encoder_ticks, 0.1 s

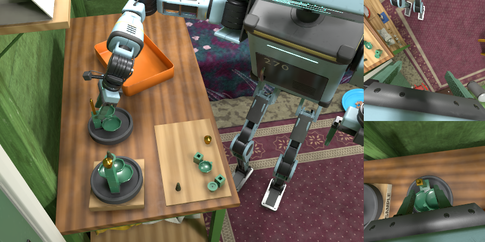R joints 134 73 -118 99 -114 67 74, 548 -528 915, 36 -30 -88, -65 -76 -1, 46. L joints -8 133 54 108 125 -88 49, 440 263 1124, 0 0 -100, 0 100 0, 110. Torso joints 406. Base. Camera 1113 161 1880, -54 -33 -77, -52 85 0
3575,2875,702,3170,751,2815,2886,46,1954,3562,2657,3281,3472,1052,2604,110,406,0,0,2048

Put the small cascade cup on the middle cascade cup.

3597,2872,727,3240,750,2890,2950,46,1953,3562,2657,3280,3472,1052,2602,110,406,0,0,2048
